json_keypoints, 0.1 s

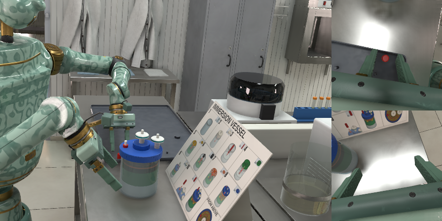R 557 -235 1041, 57 30 -76, 47 -88 0, 110. L 420 145 932, 26 -44 -86, -86 -51 0, 40. Base. Camera 900 -1082 1522, -24 92 -31, 96 28 9
{"right": {"points": [488.4, -271.5, 1133.2, 525.9, -177.8, 1041.4, 587.2, -292.4, 1041.5]}, "left": {"points": [388.7, 197.5, 1035.3, 394.7, 129.7, 932.0, 446.0, 160.2, 932.2]}, "base": [0.0, 0.0, 0.000]}

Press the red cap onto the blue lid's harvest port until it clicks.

{"right": {"points": [488.4, -271.5, 1133.4, 525.9, -177.7, 1041.6, 587.2, -292.4, 1041.6]}, "left": {"points": [388.4, 197.9, 1018.1, 394.6, 130.2, 914.8, 445.8, 160.8, 915.1]}}
